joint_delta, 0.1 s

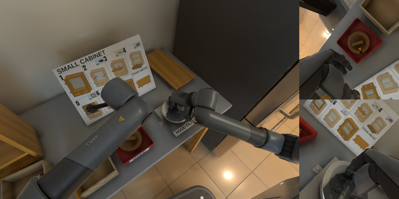R joints 17 22 -42 113 6 -74 34, 533 -31 68, 5 1 -100, 94 34 5, 7, tips 14 34 123, 24 56 124, 6 59 125, -14 61 122. L joints 49 77 -50 131 75 -71 -106, 549 189 208, 81 -6 -59, 58 27 77, 52, tips 16 -12 124, 27 -80 125, 6 -81 125, -16 -81 121. Torso joints 670. Base. Camera 194 233 745, 53 -21 -82, -38 -92 -1

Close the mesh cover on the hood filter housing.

R492491496495471493527493t511545473i498473485m500481489r500490497 L501499500500500499500501t500500500i500500500m500500500r500500500 B500500500
